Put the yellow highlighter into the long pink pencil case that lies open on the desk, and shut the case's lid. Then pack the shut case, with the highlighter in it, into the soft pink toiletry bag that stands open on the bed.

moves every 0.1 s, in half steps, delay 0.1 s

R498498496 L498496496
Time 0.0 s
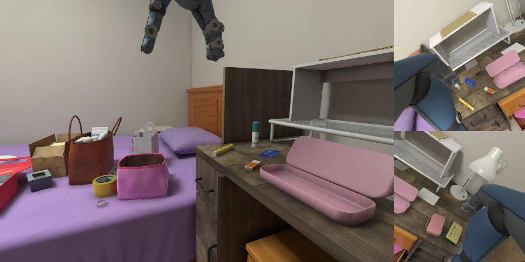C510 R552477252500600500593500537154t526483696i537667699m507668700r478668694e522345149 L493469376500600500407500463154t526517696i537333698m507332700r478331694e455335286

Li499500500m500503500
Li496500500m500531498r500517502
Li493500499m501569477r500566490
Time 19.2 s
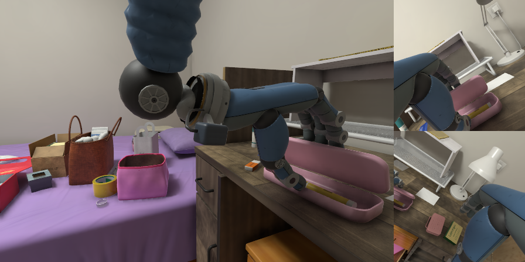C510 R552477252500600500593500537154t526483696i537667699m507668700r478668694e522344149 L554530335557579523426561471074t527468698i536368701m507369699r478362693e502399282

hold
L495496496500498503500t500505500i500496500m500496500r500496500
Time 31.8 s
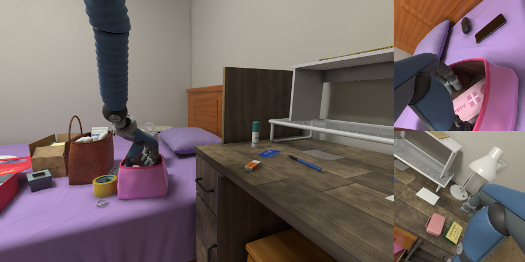C510 R552477252500600500593500537154t526483696i537667699m507668700r478668694e523345148 L435577454473595519445501416093t527485698i537366700m507366699r478363693e450429350

L496402475r500501501e506412492
L489396467r500502501
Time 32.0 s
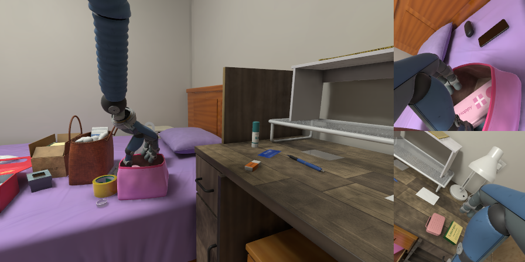C510 R552477252500600500593500537154t526483696i537667699m507668700r478668694e523345148 L435571454473595519445501416093t527484698i537366700m507366699r478364693e451421349

L484392461
L481390458
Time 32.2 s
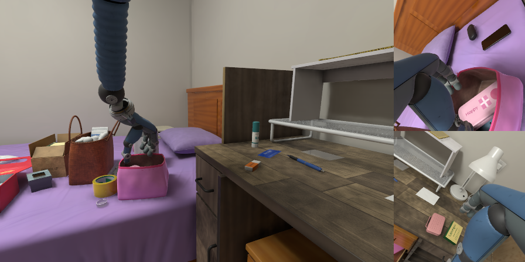C510 R552477252500600500593500537154t526483696i537667699m507668700r478668694e523345148 L435563452474595519445502416092t527484698i537366700m507366699r478364693e453413348

L480400460
L483418465
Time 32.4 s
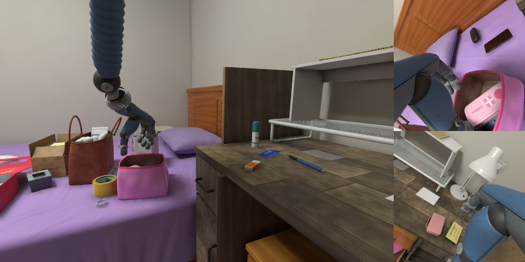C510 R552477252500600499593501537154t526483696i537667699m507668700r478668694e523345148 L433551448474594520445502417092t527484698i537366700m507366699r478366694e454403345

L488444473
L494470485
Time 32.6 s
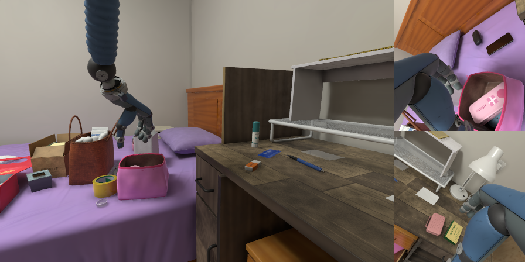C510 R552477252500600500593501537154t526483696i537667699m507668700r478668694e523345148 L432543445474595519445502417092t527484698i537366700m507366699r478366694e454395344

hold
hold
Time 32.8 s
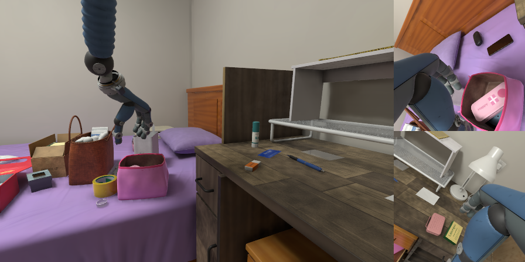C510 R552477252500600500593500537154t526483696i537667699m507668700r478668694e523345148 L431540444473595519445501416092t527484698i537366700m507366699r478366694e453392343

hold
hold
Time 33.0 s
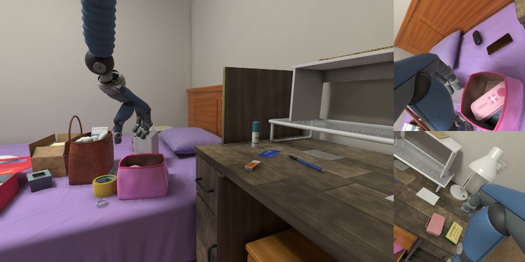C510 R552477252500600500593500537154t526483696i537667699m507668700r478668694e523345148 L431540444473595518445500416092t527484698i537366700m507366699r478366694e452391343

hold
hold
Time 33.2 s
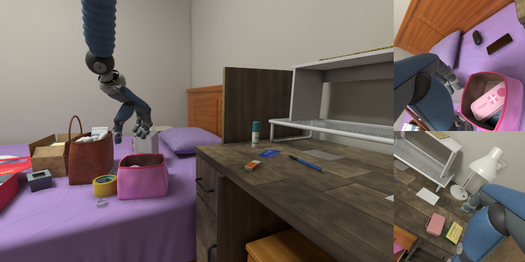C510 R552477252500600500593500537154t526483696i537667699m507668700r478668694e523345148 L431540444473595518445500416092t527484698i537366700m507366699r478366694e452391343

L501494496
hold
hold
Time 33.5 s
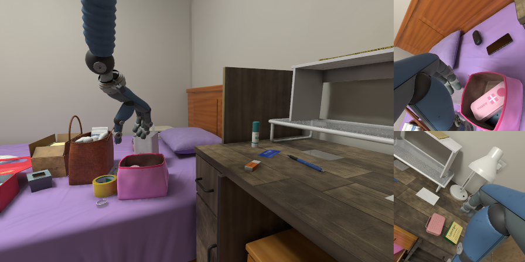C510 R552477252500600500593500537154t526483696i537667699m507668700r478668694e523345148 L431540443473595518445500416092t527484698i537366700m507366699r478366694e452391343

hold
hold
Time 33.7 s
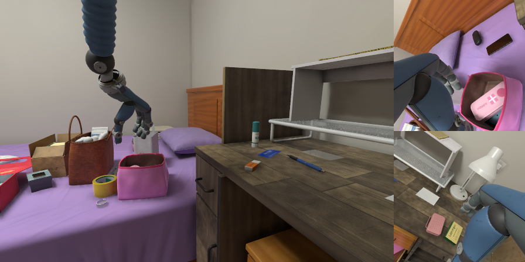C510 R552477252500600500593500537154t526483696i537667699m507668700r478668694e523345148 L431539443473595518445500416092t527484698i537366700m507366699r478366694e453391343

hold
hold
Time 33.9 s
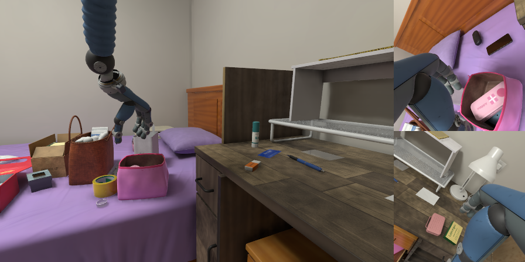C510 R552477252500600500593500537154t526483696i537667699m507668700r478668694e523345148 L431539443473595518445500416092t527484698i537366700m507366699r478366694e453391343

hold
hold
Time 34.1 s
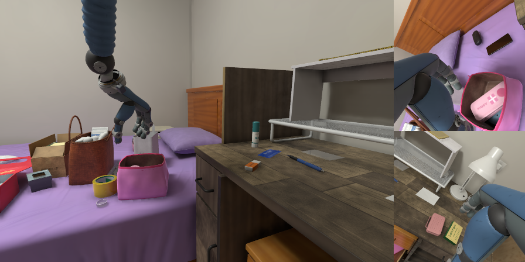C510 R552477252500600500593500537154t526483696i537667699m507668700r478668694e523345148 L431539443473595518445500416092t527484698i537366700m507366699r478366694e452391343

hold
hold
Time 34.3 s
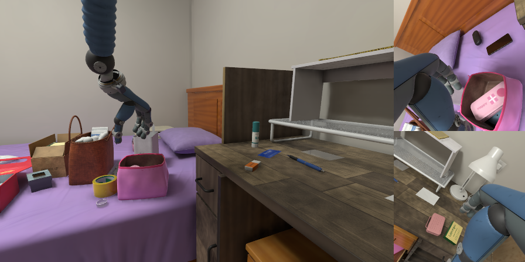C510 R552477252500600500593500537154t526483696i537667699m507668700r478668694e523345148 L431539443473595518445500416092t527484698i537366700m507366699r478366694e452391343

done
